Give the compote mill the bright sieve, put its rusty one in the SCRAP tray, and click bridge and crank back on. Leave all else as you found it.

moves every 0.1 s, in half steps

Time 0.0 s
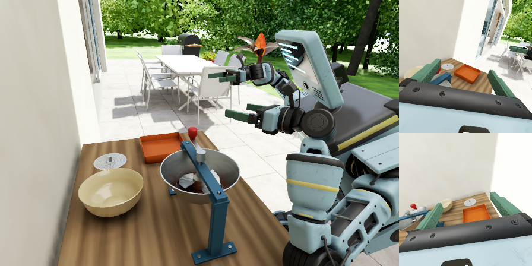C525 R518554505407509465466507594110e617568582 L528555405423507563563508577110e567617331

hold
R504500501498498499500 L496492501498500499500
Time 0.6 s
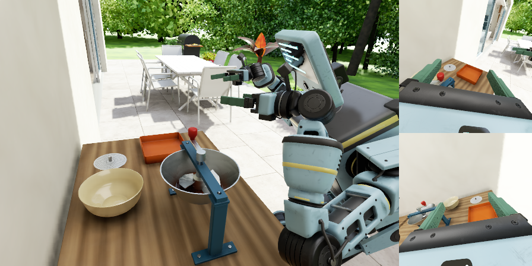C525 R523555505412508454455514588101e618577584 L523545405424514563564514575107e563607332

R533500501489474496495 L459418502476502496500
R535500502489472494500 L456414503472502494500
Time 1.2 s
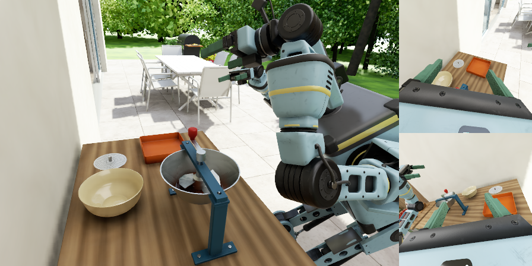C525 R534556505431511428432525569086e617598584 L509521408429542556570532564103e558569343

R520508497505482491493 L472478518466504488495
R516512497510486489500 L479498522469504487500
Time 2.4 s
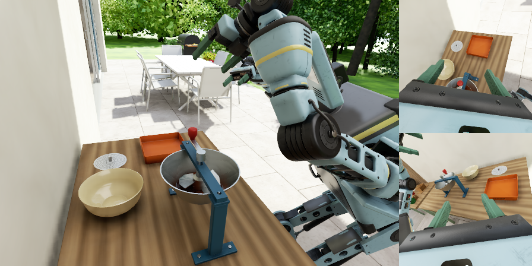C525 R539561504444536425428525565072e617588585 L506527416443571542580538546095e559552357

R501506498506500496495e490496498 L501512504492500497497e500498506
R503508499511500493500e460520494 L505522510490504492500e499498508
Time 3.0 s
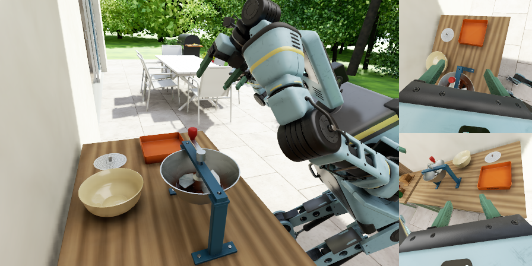C525 R538566503447556437435520573059e600592581 L511541422456584533588532534086e560551357

R495524496528512480500 L546584527484516475500e502502490
R492526497529514479497 L551582525486516474497e500508489
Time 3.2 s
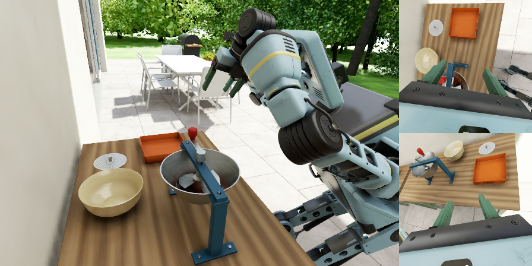C525 R537569503449566446440517578056e593591578 L516551425466589530593526527083e560552356

R493524495529516479500 L557568518491520473500e497510490
R493524495526518480497 L563554514496522471500e497510490
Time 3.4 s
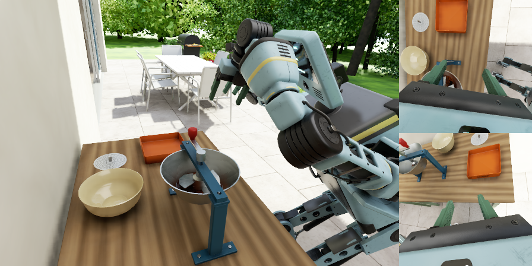C525 R536571503451576457446513583053e586589574 L523558427478593530597517519083e559553355

R493524495525518479500e457470472 L563534508499522472500
R493524495525516479500e465466474 L557512501502522477497e500510489
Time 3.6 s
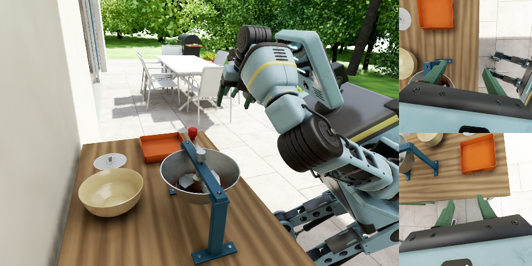C525 R535574503454583467453509588053e581585571 L529561428490594531599507511080e559554354

R492520497523516483500e474464478 L544498497504518482500e502504490
R494518498521516484497e481466481 L529492498504510489500e503500492
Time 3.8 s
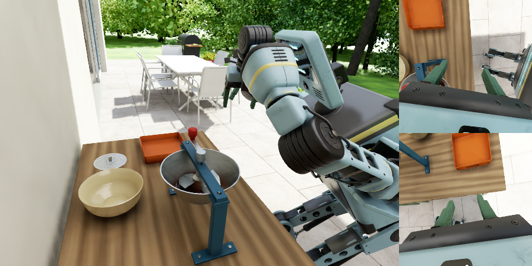C525 R535576502458588477459504591050e578581568 L533560427497594533600501505080e559555353

R496514499515512488500e488472485 L515494499504506495500
R498508499509508493500e493480489
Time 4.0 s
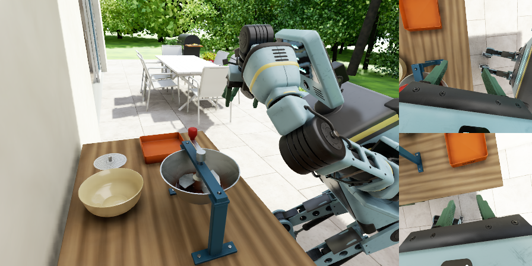C525 R534577502461591484463501593050e576578567 L535560427499594534600500503080e559555352

R498504499506504496500e499488497
hold
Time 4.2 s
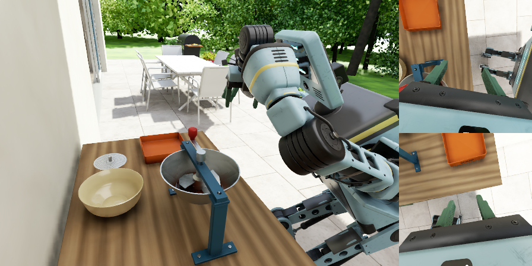C525 R534578502462591486464499593050e576577566 L535560427499594534600500503080e559555352

hold
hold
hold
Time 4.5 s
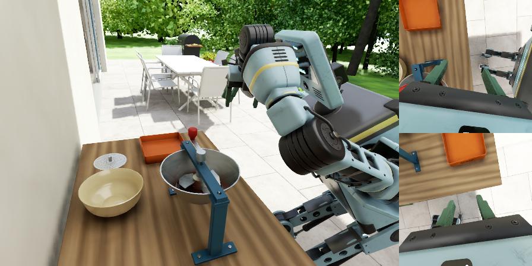C525 R534577502462591486464499593050e576576566 L535560427499594534600500503080e559555352

B505501505
L500500500 B517504518
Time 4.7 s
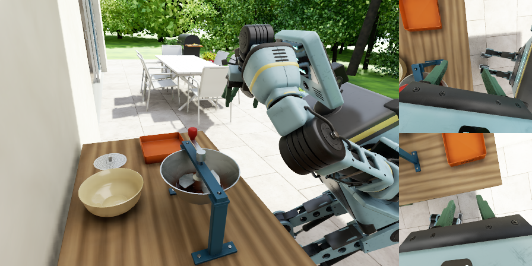C525 R534577502462591485463499593050e575576566 L535560426498594534600500504080e559555352

B531509533
B543513546
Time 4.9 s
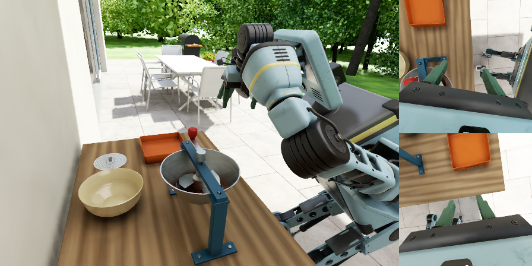C525 R525577495462591484459500591050e563576560 L530559420496594534600501508080e557555346

B551516555
R499502497 B554517559
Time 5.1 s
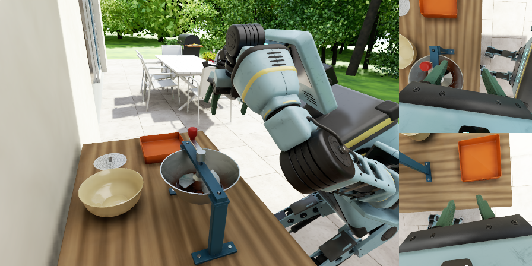C525 R509578480464591481452500588050e542576549 L520560405494594534599500517080e555555334

B554517558
B548515552
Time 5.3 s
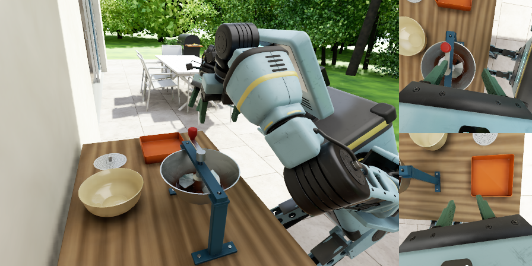C525 R494578462466591478444500583050e521577534 L512560389491594533597500526080e553555322

B538511542
B525507527
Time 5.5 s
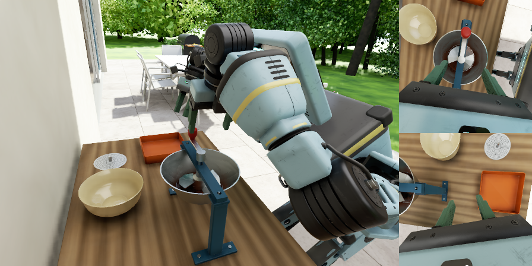C525 R483578448468592476438499579050e506577522 L506560376489594533595500532080e552555312

B510503512
hold
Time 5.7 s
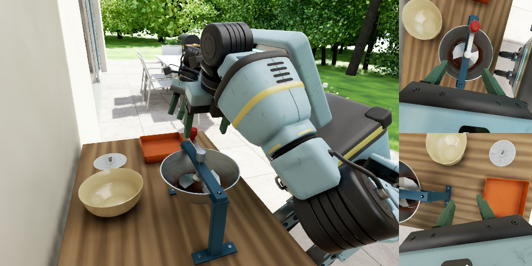C525 R480578443469592475437499577050e501576518 L504560372488594533594500534080e552555309

hold
hold
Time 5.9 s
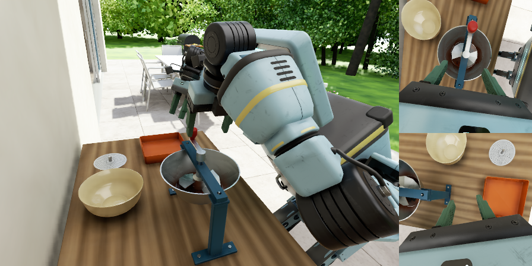C525 R482577445468591475437499578050e502576518 L506559373488594532594500534080e552555310

hold
hold
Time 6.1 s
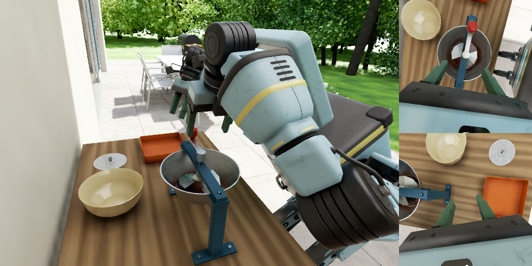C525 R482578444468591475437499578050e502577518 L505560373488594532594500534080e552555310

hold
hold
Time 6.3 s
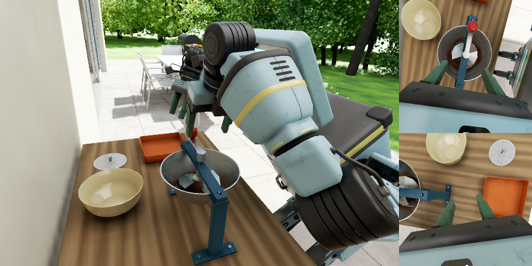C525 R482578444468591475437499578050e502577518 L506560373488594532594500534080e552555310

hold
L499510502
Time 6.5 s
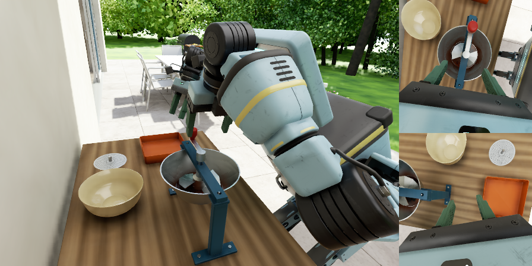C525 R482578444468591475437499578050e502577518 L505560373488594532594500534080e552555310

L498524506500500500494
L495544513
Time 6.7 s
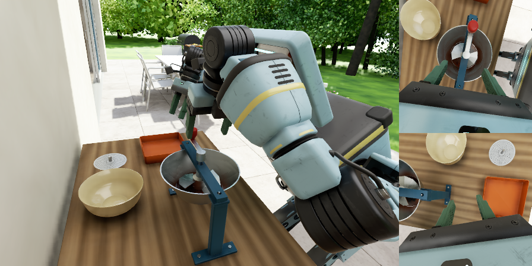C525 R482578444468591475437499578050e501577518 L505562374488594532594500534077e552556309

L494562517500498500489
L493576521
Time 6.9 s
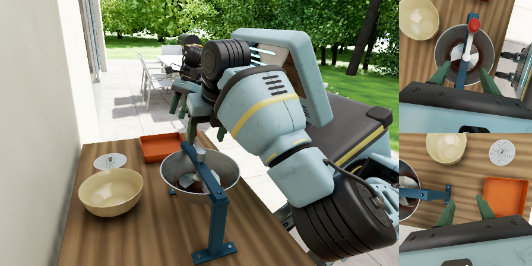C525 R482578444468591475437499578050e501577518 L505569376488594532594500535066e551560308

L492580523500498500487
L491578524
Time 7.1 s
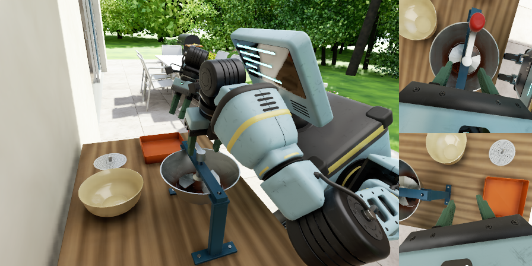C525 R482578444468591475437499578050e501577518 L504578378488594532594500535053e549565307

L491572524501500498493
L492564523
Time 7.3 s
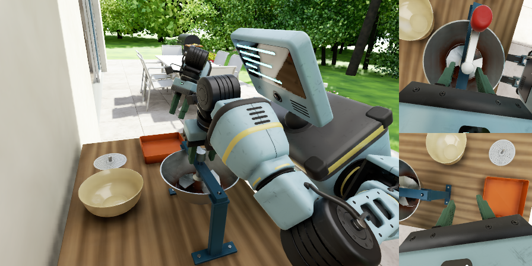C525 R482578444468591475437499578050e501577518 L503586381488594532594500535046e548569307

L493552519
L495536513
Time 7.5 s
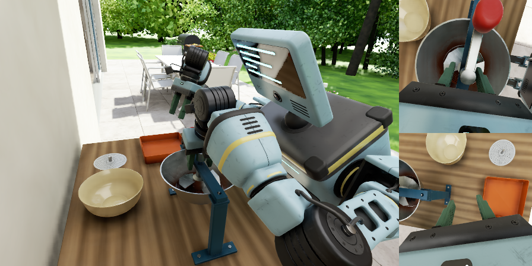C525 R482578444468591475437499578050e501577518 L502592383488594532594500535046e547572307

L497524508
L499512504
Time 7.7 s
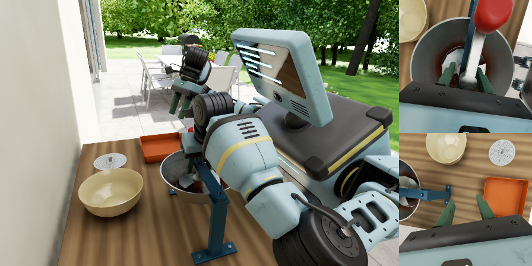C525 R482578444468591475437499578050e501577518 L502595384488594532594500535046e546574307

L500504500500500500497
hold
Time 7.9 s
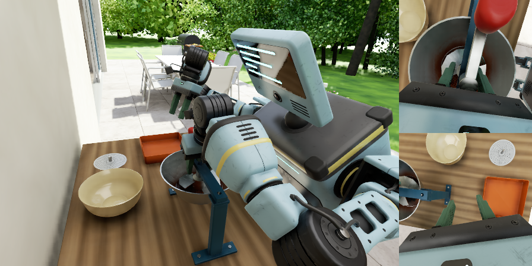C525 R482578444468591475437499578050e501577518 L502595384488594532594500535043e546574307

L500500500500500500460
L500500500500500500460
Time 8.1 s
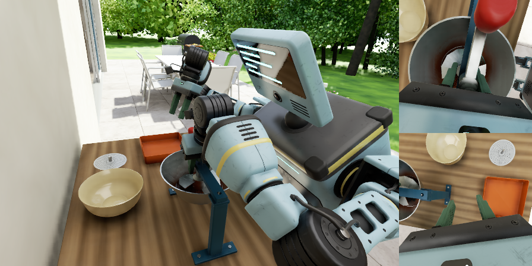C525 R482578444468591475437499578050e501577518 L502595384488594532594500535030e546574307

L498500499499500502470
hold
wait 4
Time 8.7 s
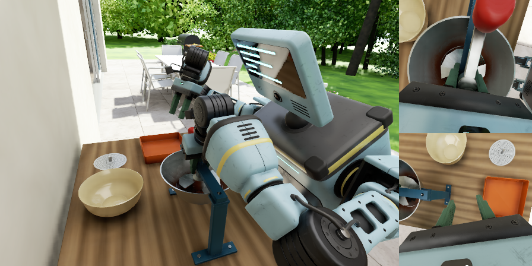C525 R482578444468591475437499578050e501577518 L502595384488594532594500535028e546574307

L498496499
L498490499
L498482499
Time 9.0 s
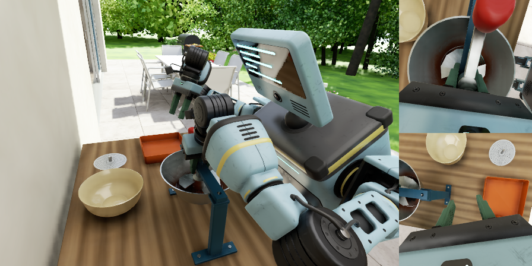C525 R482578444468591475437499578050e501577518 L502595384488594532594500535028e546574307

L498472499
L501464498500500500500
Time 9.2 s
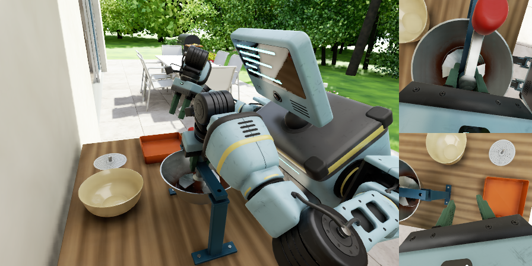C525 R482578444468591475437499578050e501576518 L502592384488594532594500535028e546572308

L500458500
L500438500
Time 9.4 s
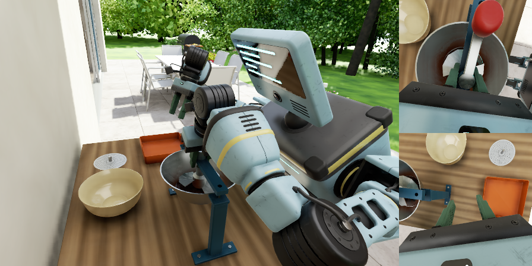C525 R482578444468591475437499578050e501577518 L502588384488594532594500535028e546570309

L502420501e503448520
L504414501
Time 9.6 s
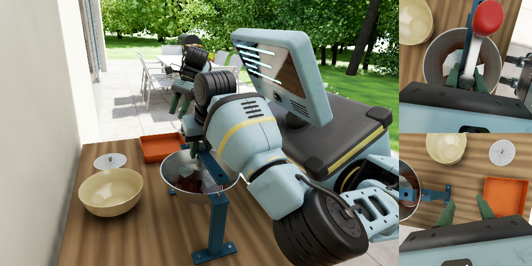C525 R482578444468591475437499578050e501577518 L502580384488594532594500535028e546565311

L502420501
L500440500
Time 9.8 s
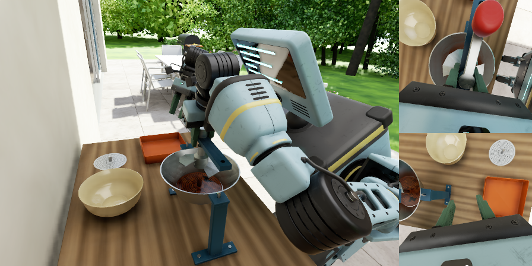C525 R482578444468591475437499578050e501576518 L502571384488594532594500535028e547560314

L500464500
L500482500
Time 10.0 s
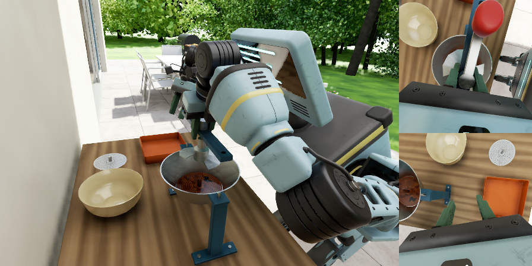C525 R482578444468591475437499578050e501577518 L502567384488594532594500535028e547558315

hold
hold
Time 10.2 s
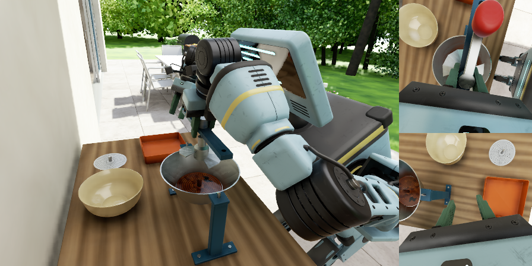C525 R482578444468591475437499578050e501577518 L502567384488594532594500535028e547557315

hold
R506500489500498500500e499492496 L502498488
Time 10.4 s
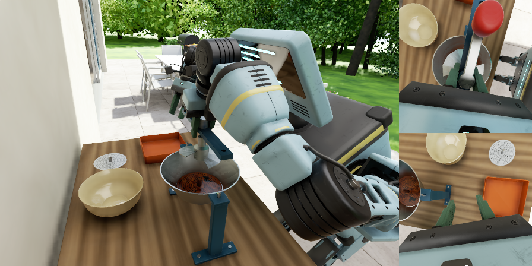C525 R482578444468591475437500577050e501577518 L502567384488594532594500535028e547557315

R514498473501496498500e500476494 L506498470
R525496447503494499500e494460476 L511498445
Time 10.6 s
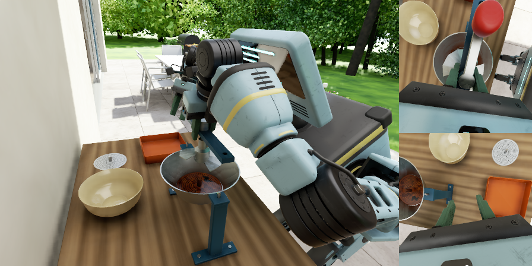C525 R483577441469592474435500576050e501574517 L503567380488594532594500535028e548558313

R535496426503492499500e488450457 L514496424
R543498409503488497500e482450438 L517500406e548502439
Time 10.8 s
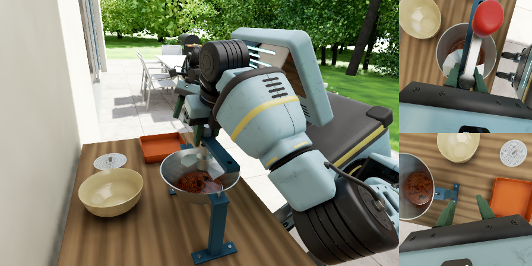C525 R488577431471592475433499574050e500569513 L504567371488594532594500535028e551559308

R543496403503488497500e477458424 L517498400e557498437
R546496402501488496500e476466413 L520496399e553508442
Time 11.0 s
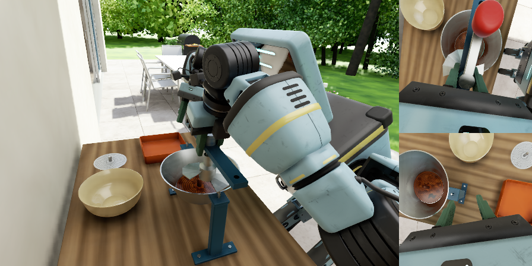C525 R492577421473593475429499571050e497564504 L506567359488594532594500535028e557559300

R548498402501488496500e480472408 L520498399e549514447
R546500402503486497500e483474405 L520498399e558504451
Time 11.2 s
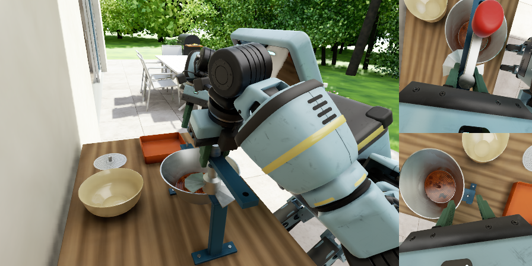C525 R497577410475593474426499567050e495561494 L508567348488594532594500535028e563561295

R545504404503486497500e490478405 L518498398e558502457
R543506409501488496500e496484411 L517496404e546508466
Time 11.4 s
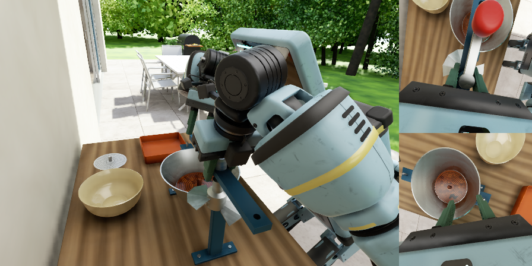C525 R502578400478594475423499563050e494558484 L510567337488594532594500535028e569561290

R539508421501490496500e499488421 L515498416e535514474
R527508444501492498500 L510496442e526510482
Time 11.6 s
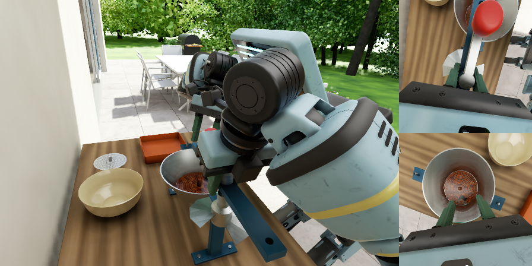C525 R506578391480595475420499561050e494557475 L512568328488594532594500535028e573563286

R517506466 L506496466e516502491
R507504486 L503496486
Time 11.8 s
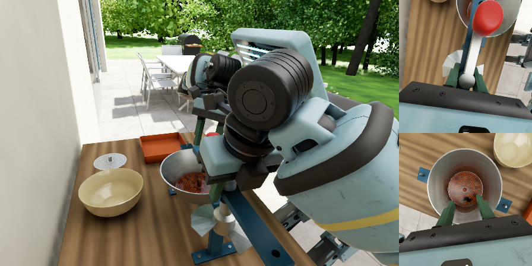C525 R508579388480595474420500560050e494556471 L512568325488594532594500535028e575563285

hold
hold
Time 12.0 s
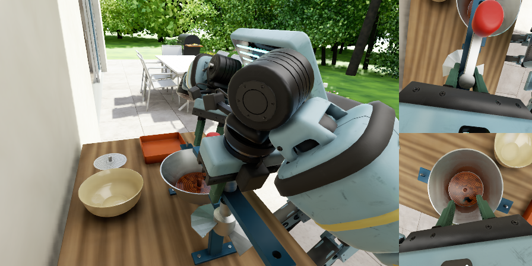C525 R507579388480595474420500560050e494556470 L512568325488594532594500535028e575563285

hold
L500498500
R500500500
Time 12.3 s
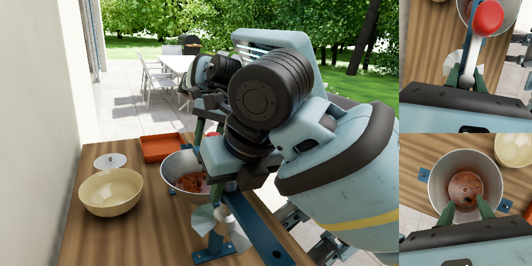C525 R507579388480595474420500560050e494556470 L512568325488594532594500535028e575563285

R499510497
R498524495500500500495
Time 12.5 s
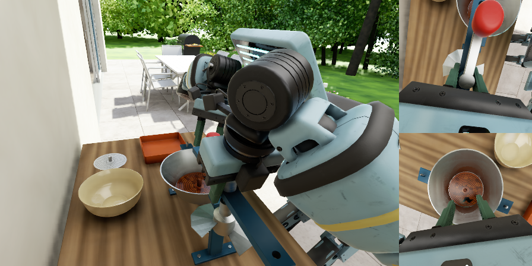C525 R507580388480595474420500560050e494557470 L512568325488594532594500535028e575563285

R495546490
R492564487501500498495
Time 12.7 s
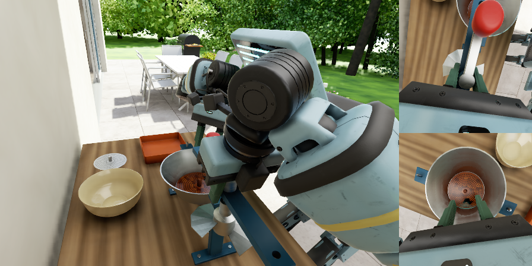C525 R507584387480595474420500560045e493559470 L512568325488594532594500535028e575563285

R491574484
R491574484500500500496e488536498
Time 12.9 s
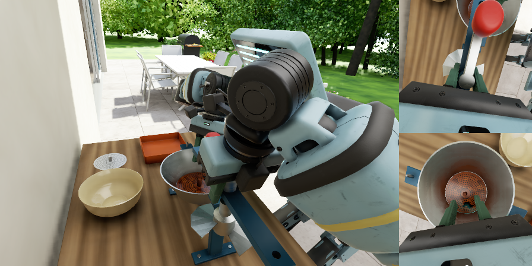C525 R506592385481595474420500560040e491564469 L512568325488594532594500535028e575563285

R492562487e492526497
R493548489
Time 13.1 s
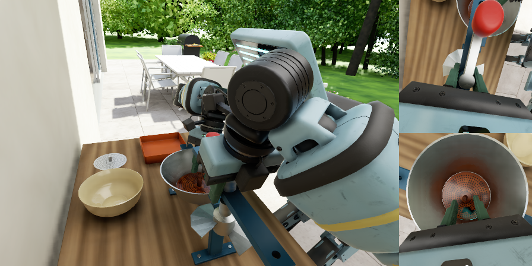C525 R505600384481595474420500560036e490567469 L512568325488594532594500535028e575563285

R493534491
R496524494
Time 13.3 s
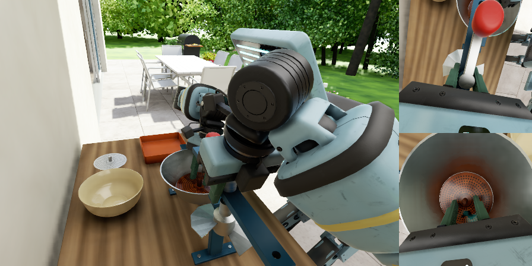C525 R504604383481595474420500560036e490569468 L512568325488594532594500535028e575563285

R497512497
R500504500500500500497
